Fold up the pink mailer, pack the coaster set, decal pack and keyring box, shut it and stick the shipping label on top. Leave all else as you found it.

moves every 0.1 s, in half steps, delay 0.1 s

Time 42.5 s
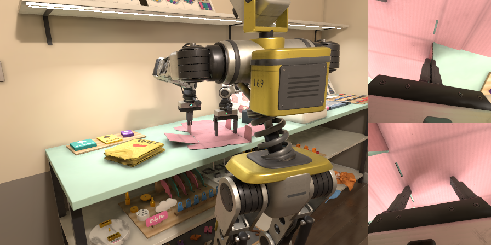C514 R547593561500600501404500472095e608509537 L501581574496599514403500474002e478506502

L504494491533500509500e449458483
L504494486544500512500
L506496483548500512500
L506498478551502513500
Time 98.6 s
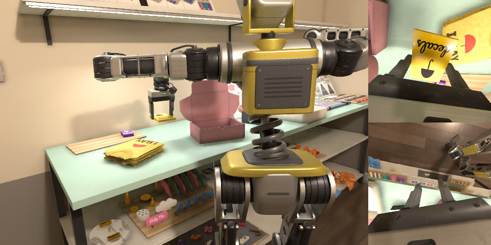C514 R628535517500600500449500414040e685485472 L472560532494599510411499455083e432501469

L609502526499508498500e536472604
L607502538499508498500e548474609
L608506540499510498500
L607504543500510500500
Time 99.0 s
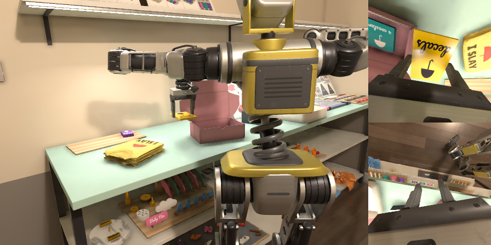C514 R628535517500600500449500414040e685485472 L496560537495599509408499461083e440495491

L607504543502510499500
L607502543501510497500
L607502543499508498500e591492575
L597508541502508499500
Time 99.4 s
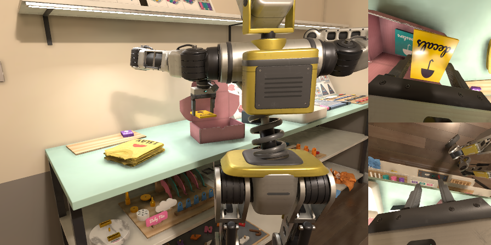C514 R628535517500600500449500414040e685485472 L520561546496599509405500468083e457494512

L564528540502506499500
L529542534
L506530519
hold
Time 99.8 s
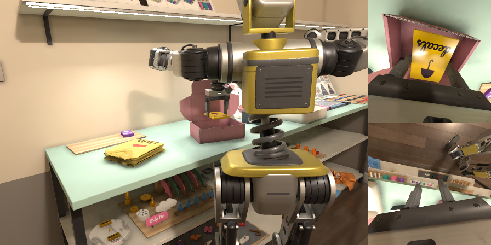C514 R628535517500600500449500414040e685485472 L535567555497600509404500472083e472496522

hold
hold
L497538506500502500500
L495576512
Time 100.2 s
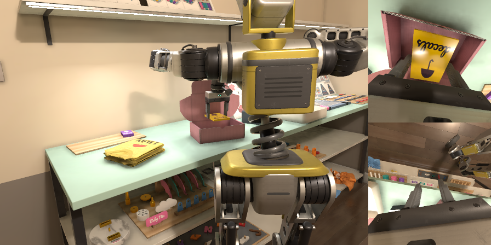C514 R628535517500600500449500414040e685485472 L535568555497599510404500472083e472497522

L498582508e516538507
L499568503e512526505
L500548500
L500532500
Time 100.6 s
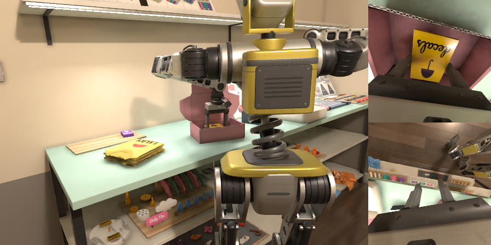C514 R628535517500600500449500414040e685485472 L535584557497599510404500473083e475504523

L500514500
L500504500500500500518
hold
hold
